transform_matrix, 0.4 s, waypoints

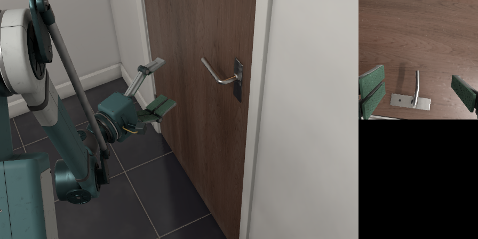R 924 144 1020, 92 -39 -3, 7 9 99, 131. Camera -19 -280 2034, 61 25 -75, 32 -95 -5
matrix: 0.381 0.073 0.922 0.924 0.918 0.087 -0.387 0.144 -0.109 0.993 -0.034 1.020; gripper: 0.131

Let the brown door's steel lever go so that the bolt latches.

done
